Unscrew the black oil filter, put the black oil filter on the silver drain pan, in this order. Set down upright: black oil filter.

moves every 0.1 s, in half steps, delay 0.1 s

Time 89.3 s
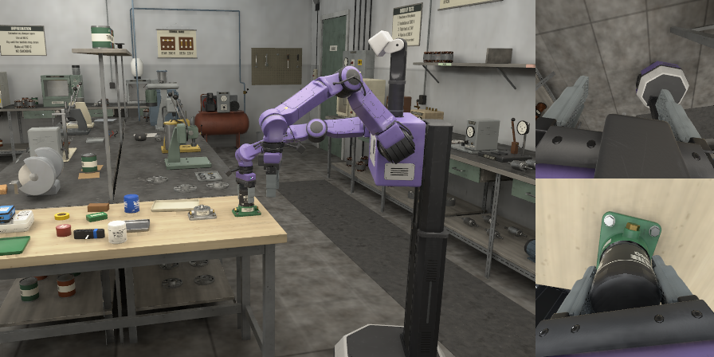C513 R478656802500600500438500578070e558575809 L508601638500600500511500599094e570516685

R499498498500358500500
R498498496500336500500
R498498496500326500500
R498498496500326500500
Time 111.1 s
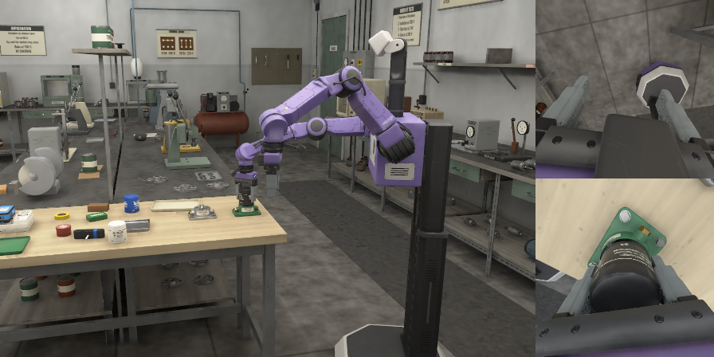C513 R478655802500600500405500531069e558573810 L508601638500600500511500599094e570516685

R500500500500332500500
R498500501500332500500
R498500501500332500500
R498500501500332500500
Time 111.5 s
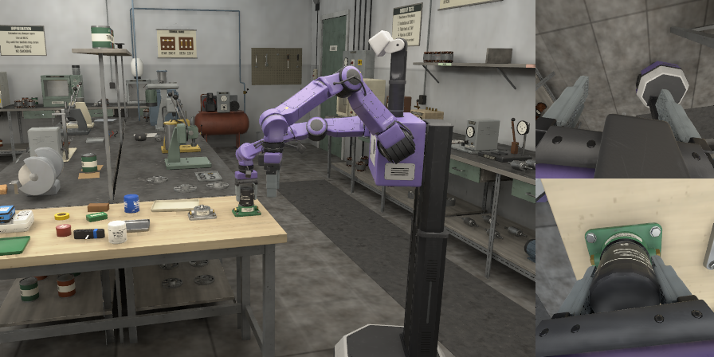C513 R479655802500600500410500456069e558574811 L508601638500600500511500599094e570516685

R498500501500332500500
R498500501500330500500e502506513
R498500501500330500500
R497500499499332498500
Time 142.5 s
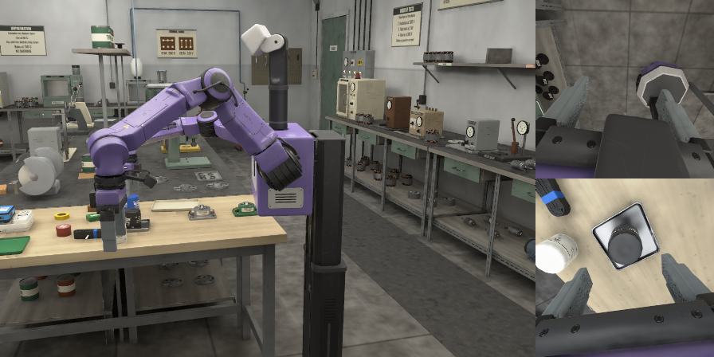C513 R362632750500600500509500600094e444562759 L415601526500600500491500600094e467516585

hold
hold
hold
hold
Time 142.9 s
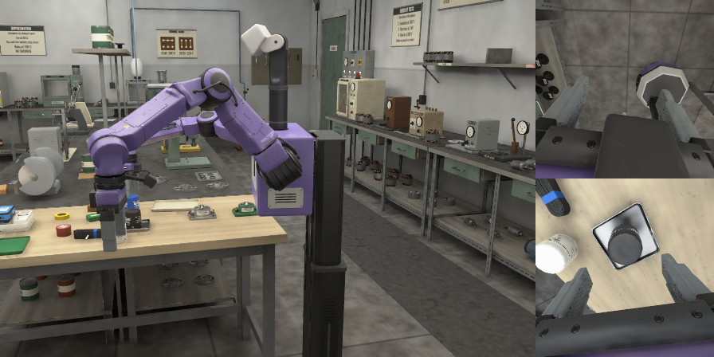C513 R362633750500600500509500600094e444562759 L415601526500600500491500600094e467516585

done
